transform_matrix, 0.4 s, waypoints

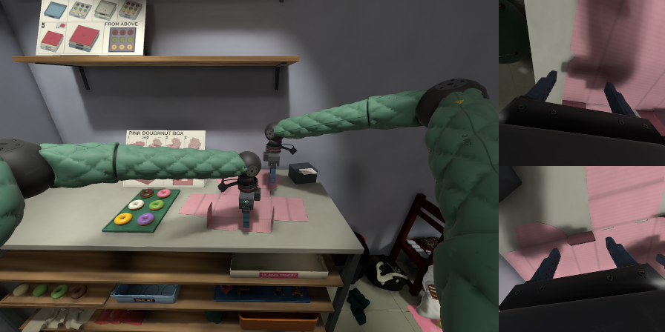R 817 -438 101, 0 0 -100, -89 46 0, 86. L 656 -247 56, 6 -3 -100, 89 -46 7, 90. Base. Camera 149 -41 509, 84 -35 -42, -39 -92 0
right matrix: -0.460 -0.888 -0.001 0.817 -0.888 0.460 0.002 -0.438 -0.001 0.002 -1.000 0.101; gripper: 0.086
left matrix: 0.460 0.886 0.061 0.656 0.888 -0.459 -0.028 -0.247 0.003 0.068 -0.998 0.056; gripper: 0.090
base: 0.000 0.000 0.000

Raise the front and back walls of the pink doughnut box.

right matrix: -0.461 -0.887 0.002 0.819 -0.887 0.461 0.002 -0.438 -0.003 -0.001 -1.000 0.100
left matrix: 0.459 0.886 0.061 0.658 0.888 -0.458 -0.028 -0.247 0.003 0.067 -0.998 0.054
base: 0.000 0.000 -0.001
